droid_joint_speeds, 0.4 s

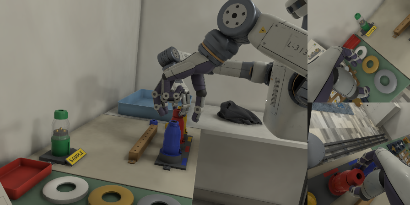R joints 90 32 -85 97 123 -75 -61, 449 -26 936, 0 0 -100, -56 83 0, 44, tips 15 17 124, 24 76 125, 6 76 125, -10 40 66, -21 39 59. L joints 113 95 -86 124 94 -78 16, 416 385 1033, 0 0 -100, -97 26 0, 59, tips 15 -10 124, 24 -84 126, 6 -84 126, -10 -40 66, -21 -39 60. Torso joints 601. Camera 374 938 1171, 17 -96 -21, -98 -20 9

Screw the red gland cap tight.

[-0.02, -0.46, 0.02, -0.49, 0.09, -0.91, -1.26, 0.65, 0.000, 0.012, 0.000, 0.000, -0.013, 0.000, 0.000, -0.010, 0.000, 0.000, 0.000, 0.000, 0.000, 0.000, 0.000, 0.00, 0.01, -0.01, 0.01, -0.01, 0.01, 0.00, 0.38, 0.000, 0.000, 0.000, 0.000, 0.000, 0.000, 0.000, 0.000, 0.000, 0.000, 0.000, 0.000, 0.000, 0.000, 0.000, 0.005]
